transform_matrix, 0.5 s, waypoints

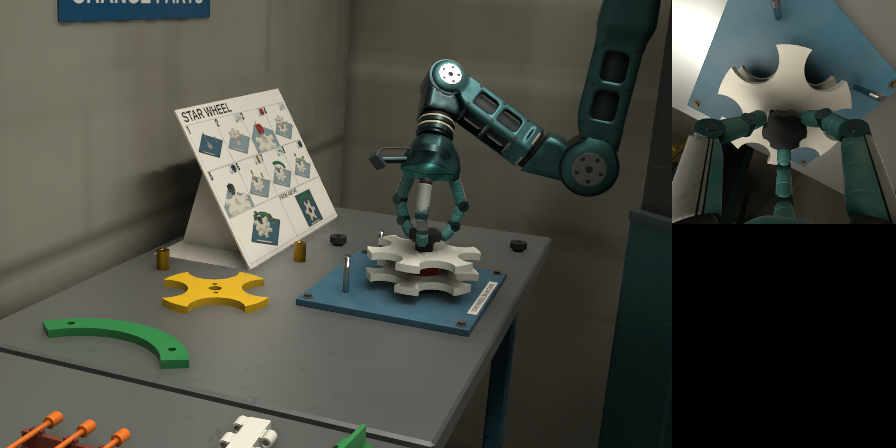R 230 233 105, 0 0 -100, 67 -74 0, 47, tips 0 -32 152, 27 16 152, -28 16 152. Base. Camera -835 1118 485, 80 -54 -26, -54 -84 5
matrix: 0.740 0.673 0.002 0.230 0.673 -0.740 -0.001 0.233 0.001 0.002 -1.000 0.105; gripper: 0.047; thumb: 0.000 -0.032 0.152; index: 0.027 0.016 0.152; middle: -0.028 0.016 0.152
base: 0.000 0.000 0.000

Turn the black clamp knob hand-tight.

matrix: 0.740 0.673 0.002 0.230 0.673 -0.740 -0.001 0.233 0.001 0.002 -1.000 0.106; gripper: 0.024; thumb: 0.000 0.004 0.135; index: -0.014 -0.008 0.125; middle: 0.014 -0.008 0.124
